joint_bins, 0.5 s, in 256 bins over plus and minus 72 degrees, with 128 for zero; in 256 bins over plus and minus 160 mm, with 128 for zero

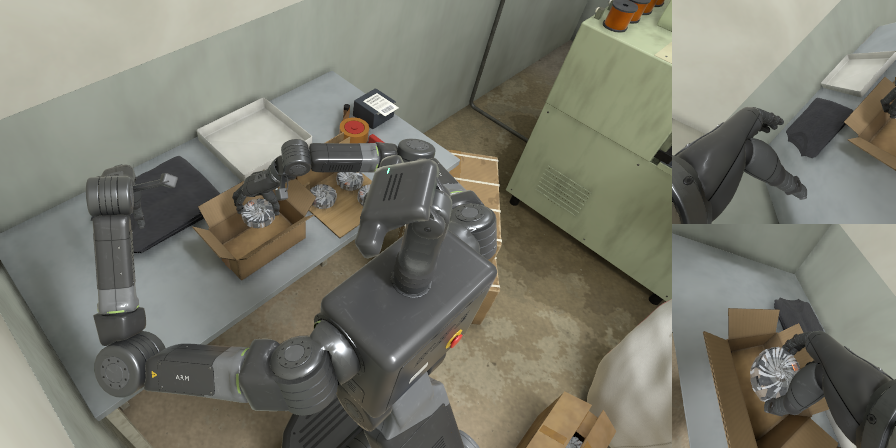R joints 69 32 -72 93 62 -62 18, 529 -53 996, -1 0 -100, 75 66 -1, 84, tips 15 -1 124, 24 98 125, 7 99 125, -10 42 56, -22 42 51. L joints 67 38 -29 95 57 -87 13, 573 231 1207, 18 -9 -98, -92 34 -20, 96, tips 15 12 123, 21 -106 124, 4 -106 125, -13 -107 122, -28 -104 102. Torso joints 376. Base. Camera -232 426 2049, 44 -45 -78, -68 -74 5

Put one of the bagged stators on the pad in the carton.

127 118 125 119 122 131 131 182 128 128 128 129 126 128 127 128 128 128 128 128 128 128 128 128 128 128 128 128 128 128 255 128 128 128 128 128 128 128 128 128 128 128 128 128 128 128 127 128 128 128
